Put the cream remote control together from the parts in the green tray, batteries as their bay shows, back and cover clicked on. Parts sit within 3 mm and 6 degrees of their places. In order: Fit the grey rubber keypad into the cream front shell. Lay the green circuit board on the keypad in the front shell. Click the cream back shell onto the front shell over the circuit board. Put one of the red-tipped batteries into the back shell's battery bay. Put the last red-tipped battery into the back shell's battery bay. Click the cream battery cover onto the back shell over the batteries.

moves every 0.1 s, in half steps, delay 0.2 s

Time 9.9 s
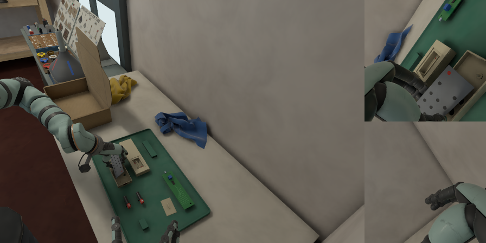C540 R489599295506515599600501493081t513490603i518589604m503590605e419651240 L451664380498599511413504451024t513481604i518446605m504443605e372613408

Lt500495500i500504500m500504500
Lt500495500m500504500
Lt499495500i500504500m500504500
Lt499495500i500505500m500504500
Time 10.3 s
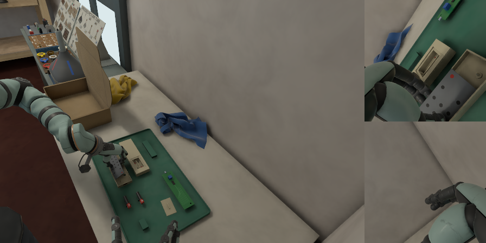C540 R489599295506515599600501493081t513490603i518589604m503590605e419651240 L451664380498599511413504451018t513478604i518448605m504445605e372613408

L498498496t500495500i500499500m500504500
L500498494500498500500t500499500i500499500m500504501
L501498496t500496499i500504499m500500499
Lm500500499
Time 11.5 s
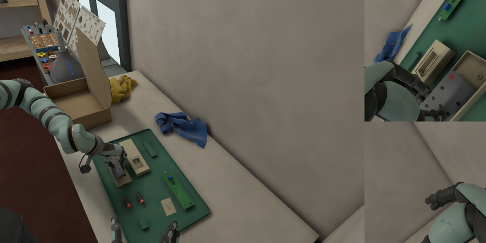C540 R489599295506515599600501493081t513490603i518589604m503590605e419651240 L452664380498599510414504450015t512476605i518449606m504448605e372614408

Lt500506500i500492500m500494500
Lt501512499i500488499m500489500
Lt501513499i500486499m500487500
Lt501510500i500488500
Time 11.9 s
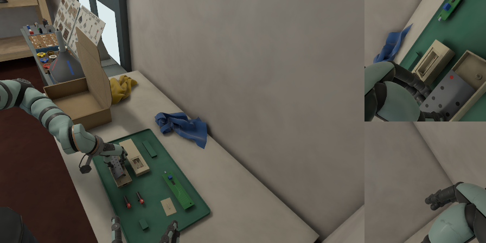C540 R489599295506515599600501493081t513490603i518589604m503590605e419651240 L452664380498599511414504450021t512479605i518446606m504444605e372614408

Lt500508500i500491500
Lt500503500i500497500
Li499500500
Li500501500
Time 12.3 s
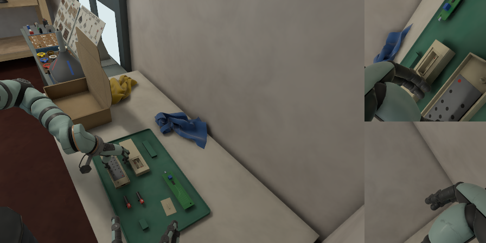C540 R489599295506515599600501493081t513490603i518589604m503590605e419651240 L452664380498599511414504450047t513491604i518431605m503432605e372614408

L499494499
L499484499t500499500
L499472499t500499500
L499468499
L498470496
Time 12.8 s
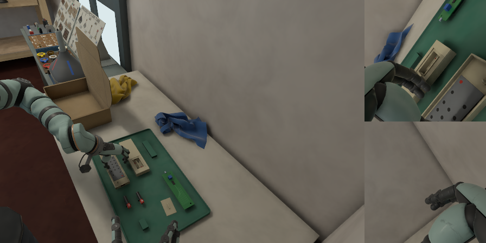C540 R489599295506515599600501493081t513490603i518589604m503590605e419651240 L452663380498599510414504450047t513491604i518431605m503432605e372613408

L498480496
hold
hold
hold
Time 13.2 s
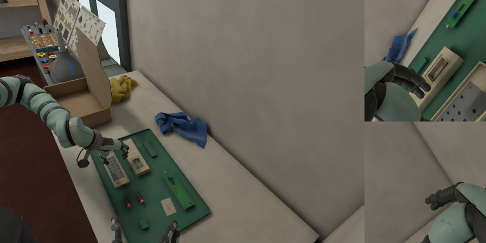C540 R489599295506515599600501493081t513490603i518589604m503590605e419651240 L452658379498599511414504450046t513491604i518431605m503432605e373611409

Li500499500
Lt500504501i499494501m500508498
Lt500512501i497487501m501525483
Lt500517499i495483499m501530467
Lt500515498i496487498m501521463
Li498493498m500508478
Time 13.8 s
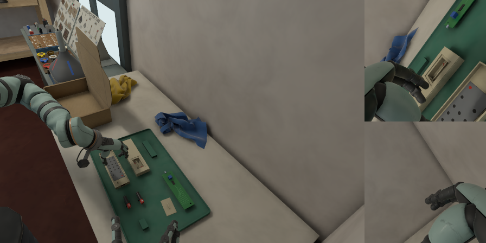C540 R489599295506515599600501493081t513490603i518589604m503590605e419651240 L452658379498599511414504450050t513498605i516421606m504450595e373611409

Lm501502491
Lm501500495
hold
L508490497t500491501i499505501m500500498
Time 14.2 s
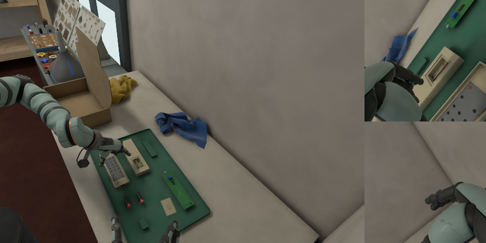C540 R489599295506515599600501493081t513490603i518589604m503590605e419651240 L452658379498599511414504450060t513510603i513411604m505464566e373611409

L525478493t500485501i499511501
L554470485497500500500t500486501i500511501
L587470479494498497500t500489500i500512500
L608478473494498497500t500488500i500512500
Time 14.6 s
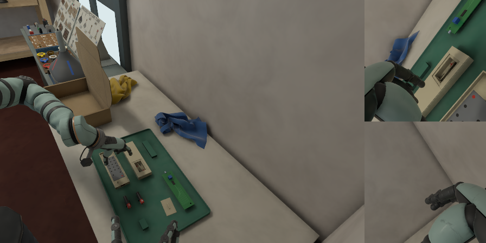C540 R489599295506515599600501493081t513490603i518589604m503590605e419651240 L456655379498599510414504450045t513499605i513420605m505464563e376612409

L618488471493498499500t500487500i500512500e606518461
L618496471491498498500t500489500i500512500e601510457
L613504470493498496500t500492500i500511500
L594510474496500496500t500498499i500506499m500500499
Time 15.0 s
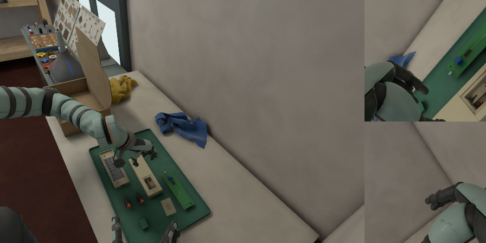C540 R489599295506515599600501493081t513490603i518589604m503590605e419651241 L484652372498600504415500448021t513484605i513436605m505464563e402617399

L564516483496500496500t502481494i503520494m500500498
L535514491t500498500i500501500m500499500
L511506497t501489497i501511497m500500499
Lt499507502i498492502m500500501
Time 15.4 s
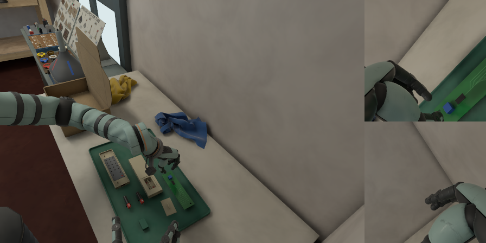C540 R489599295506515599600501493081t513490603i518589604m503590605e419651241 L499656368499600500415499447002t514472602i514451603m505464561e414619392

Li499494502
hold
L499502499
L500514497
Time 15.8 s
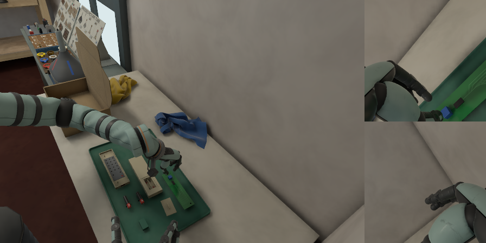C540 R489599295506515599600501493081t513490603i518589604m503590605e419651241 L500656368500600500415500447010t513477604i513445605m505464562e414619391

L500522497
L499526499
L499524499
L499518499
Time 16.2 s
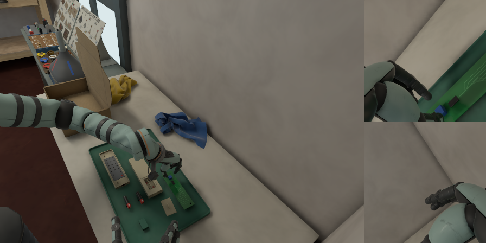C540 R489599295506515599600501493081t513490603i518589604m503590605e419651241 L500660368500600500415500447012t513479604i513443606m505463562e413620391

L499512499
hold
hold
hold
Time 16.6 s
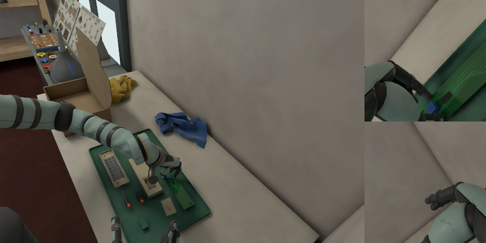C540 R489599295506515599600501493081t513490603i518589604m503590605e419651241 L500664368500600500415500447013t512478604i513443606m505463562e413621390

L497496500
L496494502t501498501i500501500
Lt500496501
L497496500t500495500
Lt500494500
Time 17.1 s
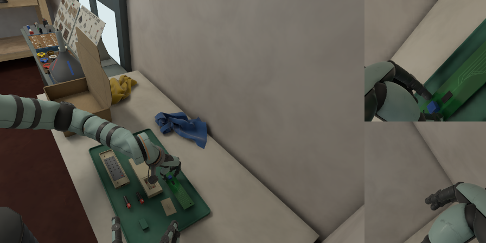C540 R489599295506515599600501493081t513490603i518589604m503590605e419651241 L500664369500600500415500447012t513478605i513443606m505463562e412621390

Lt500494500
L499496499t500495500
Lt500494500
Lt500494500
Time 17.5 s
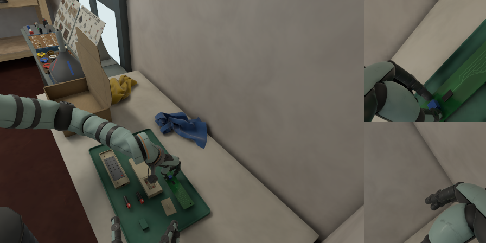C540 R489599295506515599600501493081t513490603i518589604m503590605e419651241 L500664369500600500415500447006t513472605i513444606m505464562e412621390

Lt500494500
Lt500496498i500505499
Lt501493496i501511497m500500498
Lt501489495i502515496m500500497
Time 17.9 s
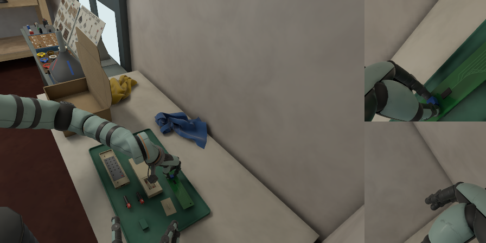C540 R489599295506515599600501493081t513490603i518589604m503590605e419651241 L500664369500600500415500447000t513466605i513443606m505464562e412621390

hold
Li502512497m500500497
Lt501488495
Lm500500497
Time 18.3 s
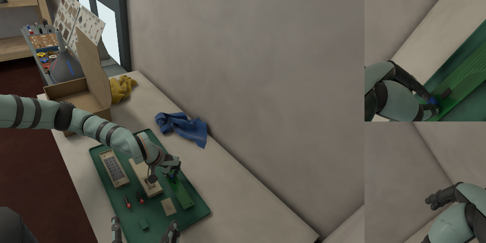C540 R489599295506515599600501493081t513490603i518589604m503590605e419651241 L500664369500600500415500447000t513466604i513447605m505463560e412621390

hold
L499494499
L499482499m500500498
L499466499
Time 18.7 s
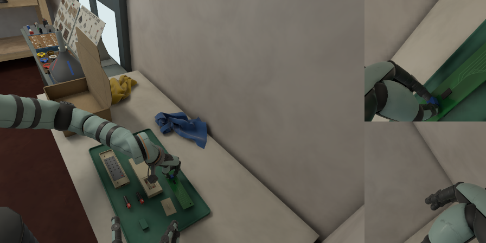C540 R489599295506515599600501493081t513490603i518589604m503590605e419651241 L500664369500600500415500447000t513466604i513446606m505463557e412621390

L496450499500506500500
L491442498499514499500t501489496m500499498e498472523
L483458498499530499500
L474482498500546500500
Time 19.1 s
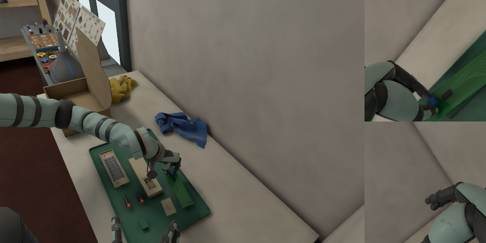C540 R489599295506515599600501493081t513490603i518589604m503590605e419651241 L499657369500600500414500449000t513466604i513446606m505463555e413619392

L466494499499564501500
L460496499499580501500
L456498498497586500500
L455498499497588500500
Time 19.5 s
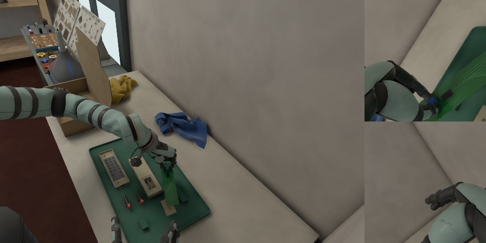C540 R489599295506515599600501493081t513490603i518589604m503590605e419651240 L494652369500600500402500481000t513466604i513446606m505462553e406614400

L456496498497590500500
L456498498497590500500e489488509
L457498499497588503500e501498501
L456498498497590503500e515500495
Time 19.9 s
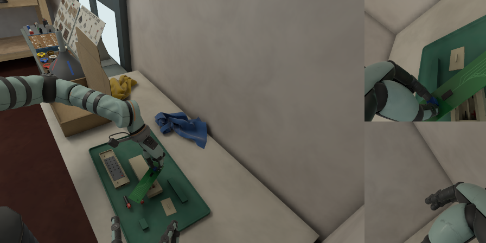C540 R489599295506515599600501493081t513490603i518589604m503590605e419651240 L485652368500600499411500547000t513466604i513446606m505462553e397606407

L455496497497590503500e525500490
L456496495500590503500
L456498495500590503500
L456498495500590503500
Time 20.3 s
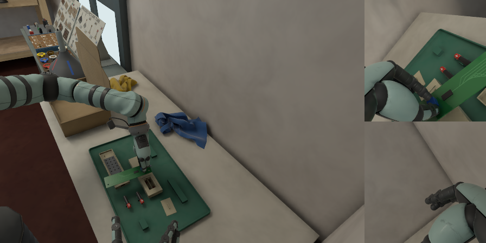C540 R489599295506515599600501493081t513490603i518589604m503590605e419651240 L474652368498600499468500595000t513466604i513446606m505462553e400606407

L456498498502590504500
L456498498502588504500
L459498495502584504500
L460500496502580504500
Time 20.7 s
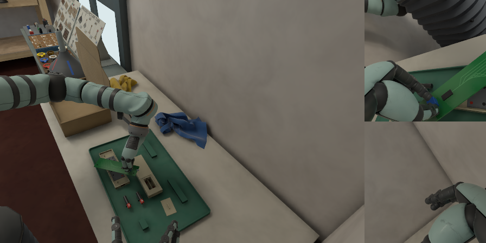C540 R489599295506515599600501493081t513490603i518589604m503590605e419651240 L465652368497600501528500596000t513466604i513446606m505462553e406604405

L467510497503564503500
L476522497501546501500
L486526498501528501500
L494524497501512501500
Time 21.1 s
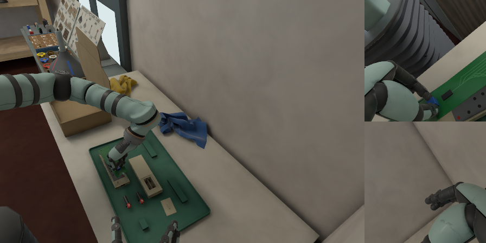C540 R489599295506515599600501493081t513490603i518589604m503590605e419651240 L457654368498600504579499562000t513466604i513446606m505462553e411603403

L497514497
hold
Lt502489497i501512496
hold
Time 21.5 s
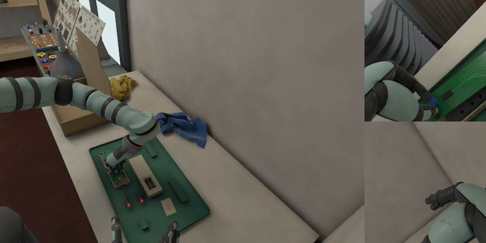C540 R489599295506515599600501493081t513490603i518589604m503590605e419651240 L455659368497600505584500555000t513466604i513446606m505462553e412605401

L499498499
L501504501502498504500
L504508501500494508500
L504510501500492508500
